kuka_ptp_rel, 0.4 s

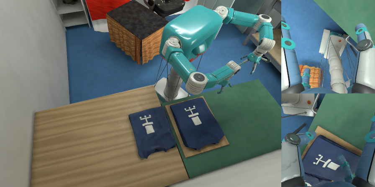R joints 91 48 -81 112 -85 82 -58, 400 -125 177, 0 -1 -100, 77 -64 1, 66, tips 0 -40 123, 96 0 108, 0 40 123, -96 0 108. L joints 74 54 -59 107 -90 98 37, 439 199 194, -2 0 -100, 86 -51 -1, 126, tips 0 72 124, 93 0 111, 0 -72 124, -94 0 111. Torso joints 432. Base. Camera 483 -937 1132, -37 34 -86, 67 74 0

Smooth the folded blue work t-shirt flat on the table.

R: PTP_REL {A1 0.02, A2 -0.09, A3 0.01, A4 -0.04, A5 -0.02, A6 -0.01, A7 0.06}
R: GRIP(65.9)
L: PTP_REL {A1 -0.10, A2 0.22, A3 0.05, A4 0.32, A5 0.19, A6 0.09, A7 0.60}
SET_base({forward 12.9, left 2.6, turn_left -2.88})
